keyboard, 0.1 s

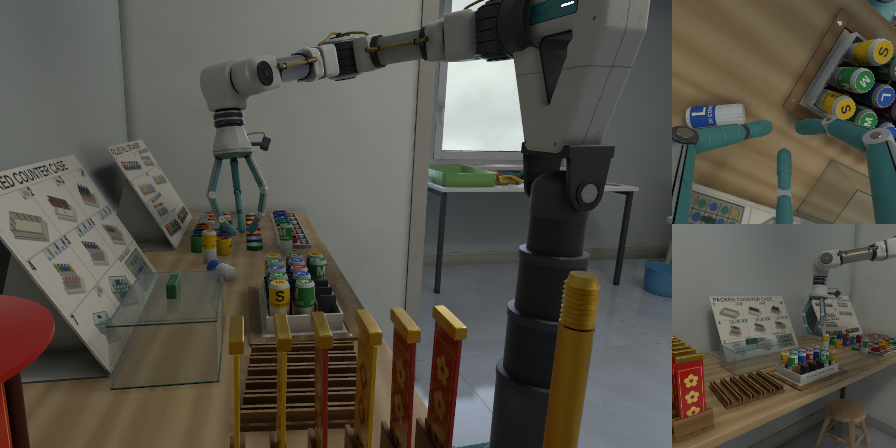R -186 224 962, 12 98 -13, 20 -16 -97, 27, tips 0 -20 199, 17 10 199, -17 10 199. Base. Camera 349, 0 21 98, 100 -2 0

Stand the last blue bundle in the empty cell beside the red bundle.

> a5 f5 w4 e4 l1
